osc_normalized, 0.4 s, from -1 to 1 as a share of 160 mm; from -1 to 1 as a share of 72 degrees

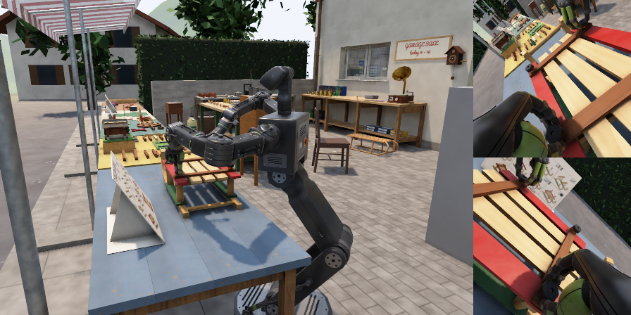R 409 -39 178, 1 0 -100, 62 79 1, 24, tips 14 27 124, 24 66 125, 5 67 125, -10 42 57, -22 42 51. L 399 306 178, 0 -2 -100, -67 74 -1, 24, tips 16 -27 124, 23 -65 125, 7 -67 125, -10 -41 57, -21 -41 52. Base. Camera -389 1444 592, 40 -88 -25, -91 -41 0

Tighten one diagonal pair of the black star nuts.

[0.001, -0.001, 0.000, 0.000, 0.006, -0.516, 0.81, 0.000, 0.000, 0.000, 0.000, 0.000, 0.000, 0.000, 0.000, 0.000, 0.000, 0.000, 0.000, 0.000, 0.000, 0.000, 0.004, -0.002, 0.006, 0.006, -0.009, -0.426, 0.81, -0.004, -0.006, -0.003, 0.000, 0.000, 0.000, 0.000, 0.000, 0.000, 0.003, -0.015, -0.006, -0.002, -0.005, -0.006, -0.001, 0.000, 0.001]
